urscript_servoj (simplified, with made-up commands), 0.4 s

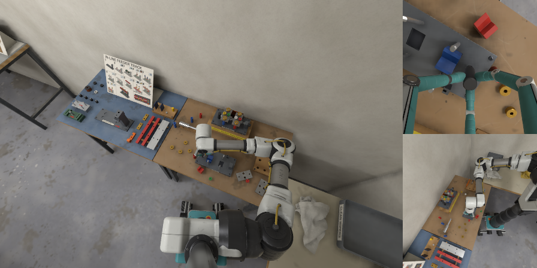R joints 68 26 -94 114 66 -86 20, 453 11 87, 0 0 -100, 34 94 0, 15, tips 0 -14 198, 12 8 198, -12 7 199. Torso joints 486. Base. Camera 41 -2 1171, 45 3 -89, 5 -100 0
servoj([1.1876, 0.4516, -1.6448, 1.9964, 1.1492, -1.5003, 0.3470])
rq_move(233)
set_thumb([0.000, -0.014, 0.198])
set_index([0.012, 0.008, 0.198])
set_middle([-0.012, 0.007, 0.199])
set_torso([0.486])
set_base([0.000, 0.000, 0.0000])

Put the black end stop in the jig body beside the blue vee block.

servoj([1.1879, 0.4533, -1.6444, 1.9949, 1.1495, -1.4997, 0.3440])
rq_move(217)
set_thumb([0.000, 0.011, 0.189])
set_index([-0.020, -0.011, 0.182])
set_middle([0.020, -0.013, 0.182])
set_base([0.000, 0.000, -0.0002])
